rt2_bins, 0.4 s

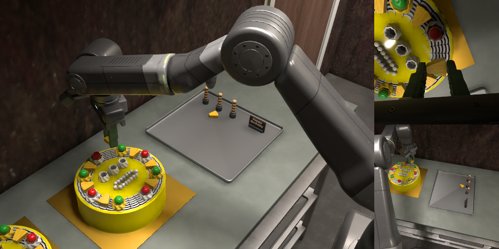R 737 67 139, -1 0 -100, 87 -50 0, 28. Base. Camera 206 617 813, 38 -67 -64, -85 -52 3

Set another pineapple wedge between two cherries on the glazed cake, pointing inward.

0 132 132 117 128 127 126 190 128 128 128
